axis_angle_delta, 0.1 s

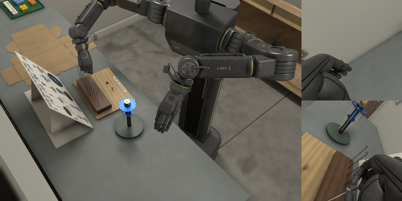R 394 -393 136, 0 0 -100, 57 82 0, 5, tips 14 27 91, 15 52 92, 6 36 62, -9 34 56, -18 33 50. L 546 158 347, 0 0 -100, -100 0 0, 81, tips 13 10 103, 18 -89 104, 3 -90 105, -11 -90 102, -24 -88 86. Base. Camera 1070 479 1155, -52 -39 -76, -60 80 0

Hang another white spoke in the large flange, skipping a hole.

right position: 0.0 0.0 0.0; gripper: 0.4; thumb: 0.0 0.2 0.0; index: 0.0 -0.2 0.0; middle: 0.0 0.0 0.0; ring: 0.0 0.0 0.0; little: 0.0 0.0 0.0
left position: 0.0 0.0 0.0; rotation: -0.96 0.29 0.01 0.1
base: 0.0 0.0 0.0
